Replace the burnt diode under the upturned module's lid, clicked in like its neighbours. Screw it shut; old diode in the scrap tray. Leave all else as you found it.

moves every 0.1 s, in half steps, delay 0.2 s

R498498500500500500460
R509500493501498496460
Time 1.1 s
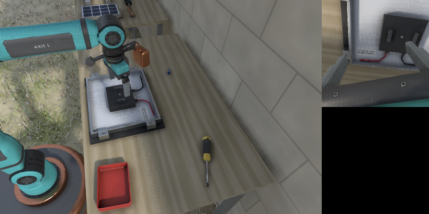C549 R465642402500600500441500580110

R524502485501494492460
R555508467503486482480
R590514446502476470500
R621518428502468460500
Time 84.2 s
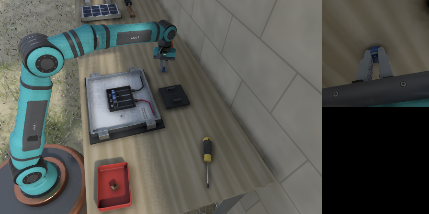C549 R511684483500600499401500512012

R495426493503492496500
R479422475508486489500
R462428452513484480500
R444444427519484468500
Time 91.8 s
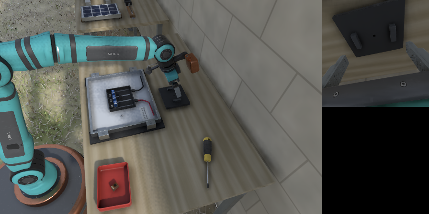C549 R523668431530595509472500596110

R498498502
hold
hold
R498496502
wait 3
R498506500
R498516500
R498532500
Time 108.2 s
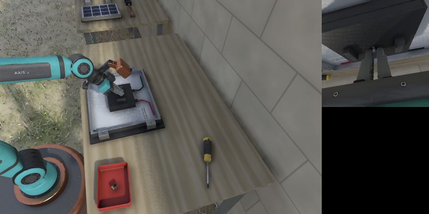C549 R461673424559579517471500596008

R490498497
R492498497
hold
R494498497
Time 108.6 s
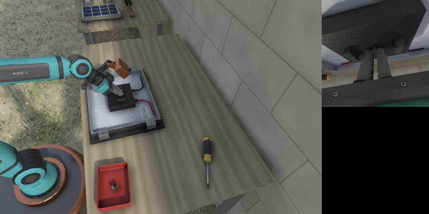C549 R461673424559579517471500596008

R496500497
R498500498
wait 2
R498500498500500502514
hold
R498500498
hold
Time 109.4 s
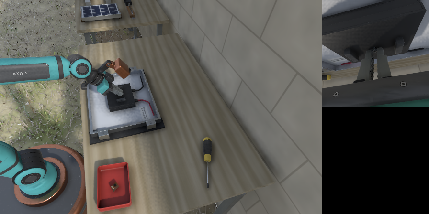C549 R460673424559579518471500596016

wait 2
R498488500
R498476498498498500500
R503456494494494499500
R514442488490488501500
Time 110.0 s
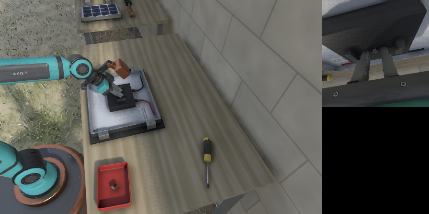C549 R460673424559579517471500596022

R537444469483480508500
R562458446475472517536
R586476423470468524500
R602486409469466530500
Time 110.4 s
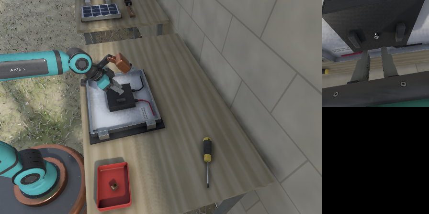C549 R463665422557581517466505594022

R611492403472464528500
R617496400474464525500
R620498398475464517500
R622502398477464507500
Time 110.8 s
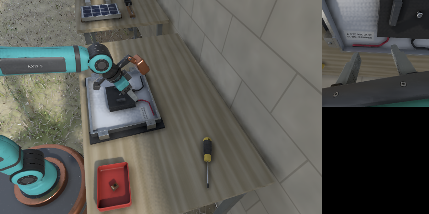C549 R479662408540591512447513584058

R624504398478464499500
R624504398479464493500
R625504401479464493500
R623506400479464493500
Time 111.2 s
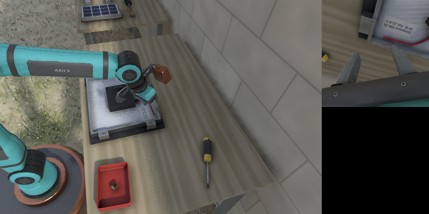C549 R499662392532594507429519568058

R623510400480462501500
R619512402480462509500
R617516402484462524500
R613520403487462533500
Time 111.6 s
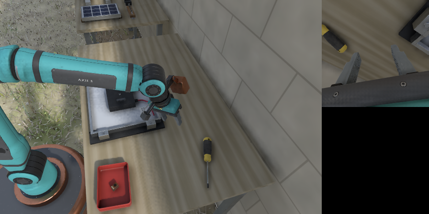C549 R518663377534594504418527551058

R608520406488462539500
R599520415493464537500
R576514432494472531500
R553510451497480524500
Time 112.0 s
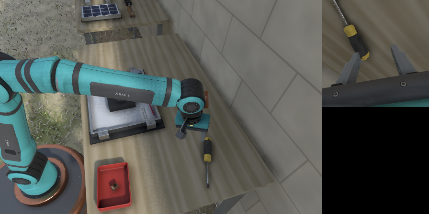C549 R541667358517599501405516526058

R528502474
hold
hold
hold
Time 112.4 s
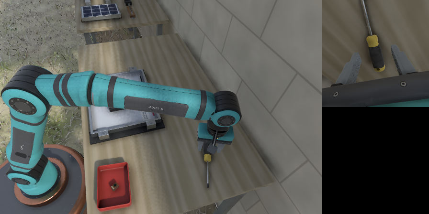C549 R552670349501600500401501512058

R498498500
hold
R497498504496500499500
R498502512490500501500
R502508529479500503500
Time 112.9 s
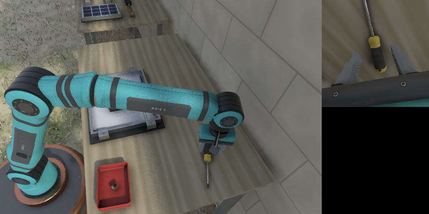C549 R552670348500600500401500512058

R506516545465500505500
R510522560453502505500
R510524570445502506500
R509526568445502506500
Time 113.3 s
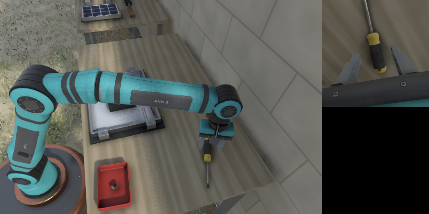C549 R553672353498599486401500512058

R506528557451500505500
R503534535463500505500
R499540510477500503500
R497538493488500500500
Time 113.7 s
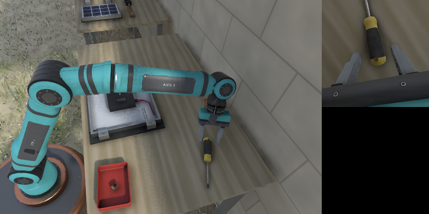C549 R555676363495591460401500513058

R496532485
R495520489
R497508493
R498502498500500500460
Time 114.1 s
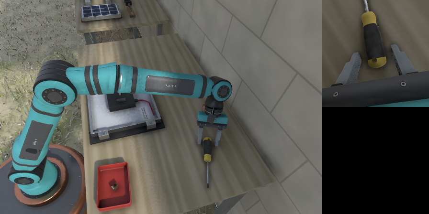C549 R555683363494587450401500513058

R498498500500500500460
R498498500500500500460
R498496502500500500490
R498496502500500500490
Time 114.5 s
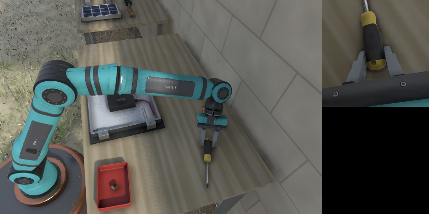C549 R555685363494586450401500513033

R498496500500500500490
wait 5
R496496501
hold
R495496503
hold
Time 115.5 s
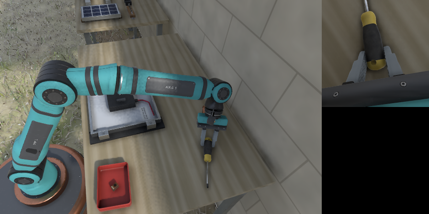C549 R555685362494587450401500513033

hold
hold
R498484500
R496470499500500500500
R492446503502500500500
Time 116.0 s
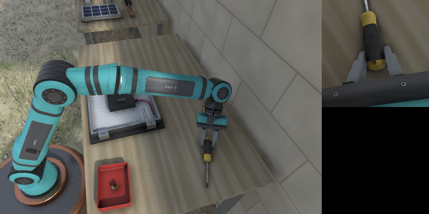C549 R555685363494587450401500513033

R482426510506498503500
R462408527515494508500
R439400544526492514500
R415396561538488520500
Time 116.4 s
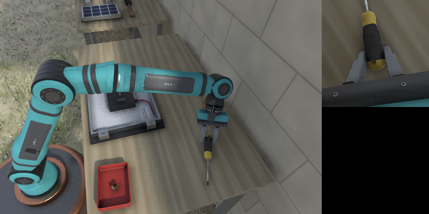C549 R554678363493587452401500513033

R399398572545484523500
R387400581549482523500
R383402586553482524500
R378408588557480524500
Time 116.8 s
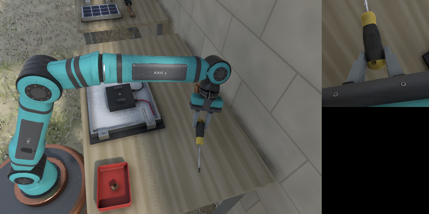C549 R542662372487594468401488505033

R376412589559480523500
R372416591562480521500
R369420595562480519500
R367426596564478517500
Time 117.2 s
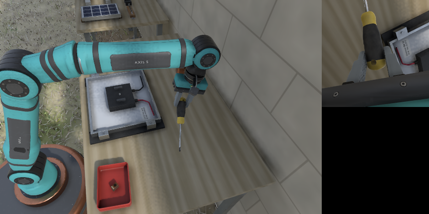C549 R525648385478597493403478490033

R365430598567478514500
R363436598569480512500
R361442599571482510500
R361452599572482508500
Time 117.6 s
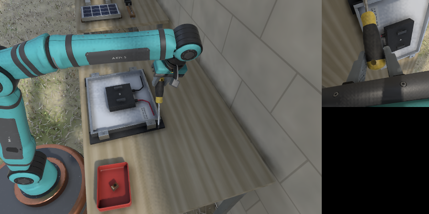C549 R501634403466590527409476467033

R365464596570484508500
R383482582562488505500
R406500565550492503500
R439520542532496503500
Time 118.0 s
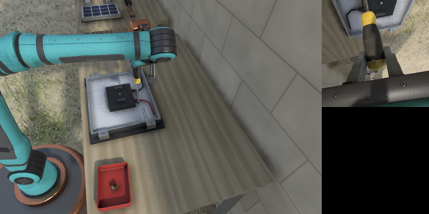C549 R481626417459574553414487451033

R467532522516498502500
R487534508506498501500
R494528501
R498516500498500498500
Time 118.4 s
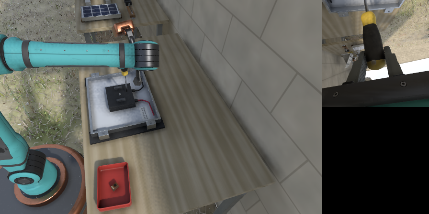C549 R466628428454556569416500445033

R498508500493500495500
R498510500481500489500
R500512500469500479500
R500514498456500471500
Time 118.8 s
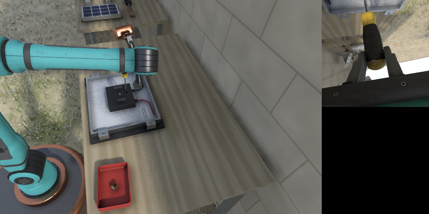C549 R465631428454555569417501445033

R502514498449502464500
R502516498445502462500
R503516496443500460500
R503516496445500460500
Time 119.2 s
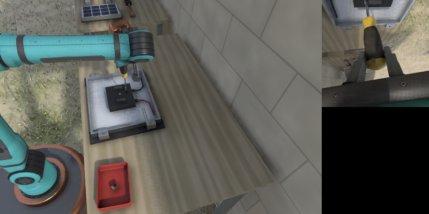C549 R465632428462574556417499444033

R503516496449500462500
R503516496452500467500
R505514495456500467500
R505514497462502472500
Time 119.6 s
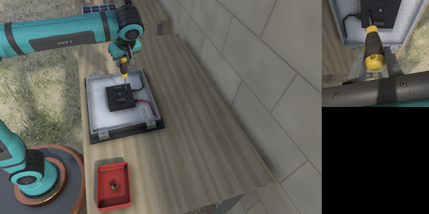C549 R466633427479593529417499444032

R503512496469502475500
R503512496477500480500
R501512496484500486500
R501510496489500492500
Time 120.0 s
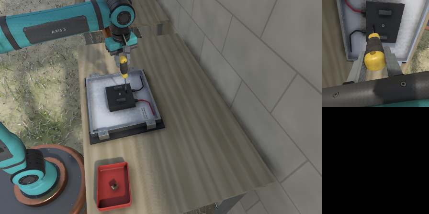C549 R466633427494600508417499445032

hold
hold
R501510496496500497500
R501510496496500497504
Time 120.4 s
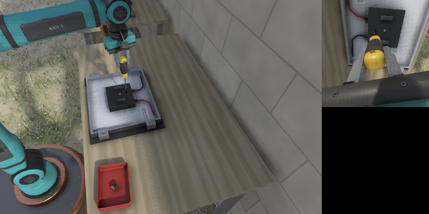C549 R466633427499600501417500445031

hold
hold
hold
R498504498498490500490
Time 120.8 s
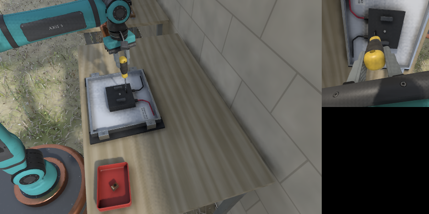C549 R466634426500600500417500445031

R498498500500476500500
R492488499500452500500
R482478495500434498500
R465472491500420498500
R453476487500418498500
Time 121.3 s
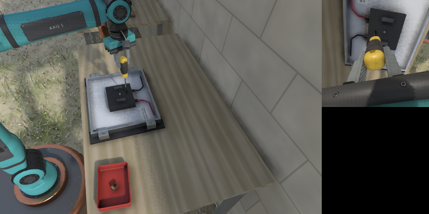C549 R466633427500600500424500435031

R455486488500432500500
R465494489500450500500
R479496493500472500500
hold
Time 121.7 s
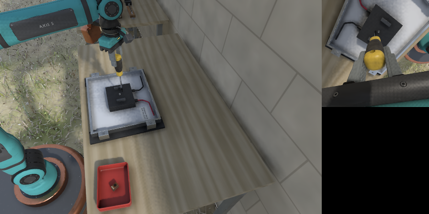C549 R460630425501600500461501408031

hold
hold
hold
hold
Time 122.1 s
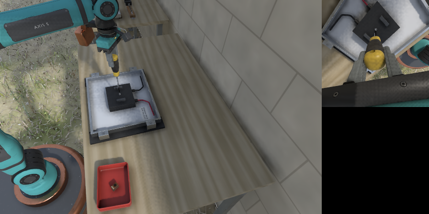C549 R458630424501600501472501404031

hold
R498498498
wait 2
R498502498500498498500
R497506495
R497510495
R498512498500500498500
R498514498
R498512500500508500500
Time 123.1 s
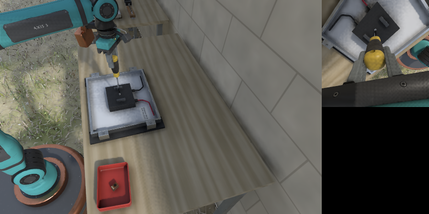C549 R458631424501600501473501404031

R498510500500546500500
R500510502500588500500
R502510502500622500500
R502510502500636500500
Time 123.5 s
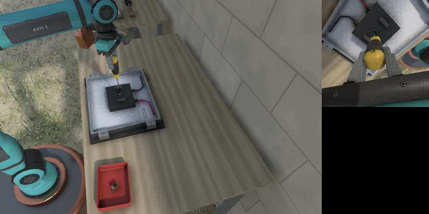C549 R458632424502600501466502406031

R504508501500640500500
R504508501500640500500
R504508499500640500500
R502508498500640500500
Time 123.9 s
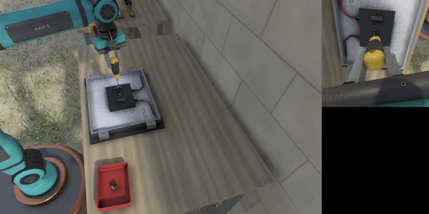C549 R458633424502600499412501453031

R503508496500640500500
R503508496500640500500
R503508496500640500500
R501508496498640500500
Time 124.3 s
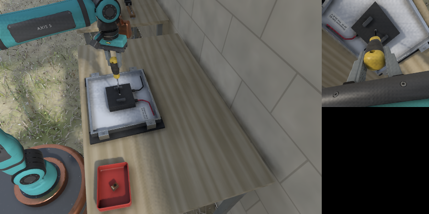C549 R459633424501600499405501532031

R501508496498640500500
R499508494498640500500
R499508494500640502500
R499508494500640502500
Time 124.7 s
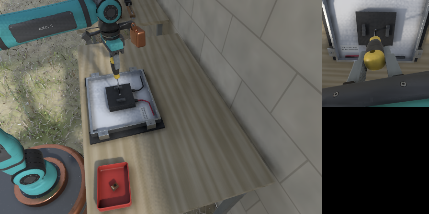C549 R459633424500600499459501591031

R497508495498640502500
R497508495498640502500
R497508495498640502500
R495508495500640502500
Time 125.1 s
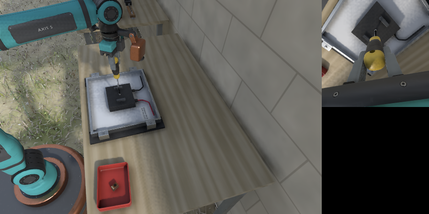C549 R459633423499600501538500593031

R494508497500640502500
R494508499500640502500
R494506499500634502500
R496498499500598502500
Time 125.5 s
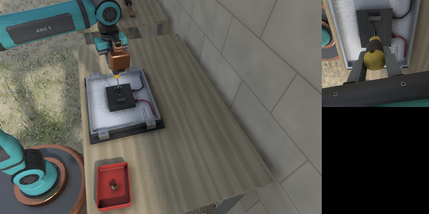C549 R459633422499600502593500536031

R498490500500550502500
R500488498500480502500
R500486498500422500500
R500492498500382500500
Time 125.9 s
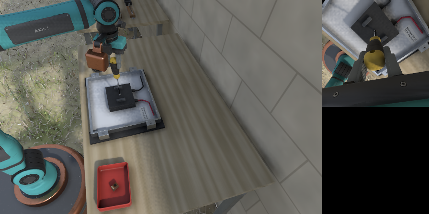C549 R458633423500600502598500478031

R502496500500368500500
R502498500500364500500
R502498502500362498500
R500496502500362498500
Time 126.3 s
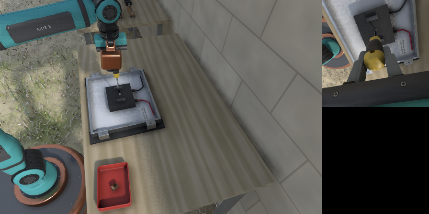C549 R459631423498600501595501531031

R500496502500362498500
R499498504500362500500
R499498504500362500500
R497498504500362500500
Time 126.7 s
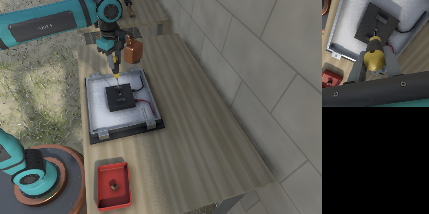C549 R459631423499600499544501590031

R495496503502362500500
R495496503500360500500
R496498501500360500500
R496498501500360500500
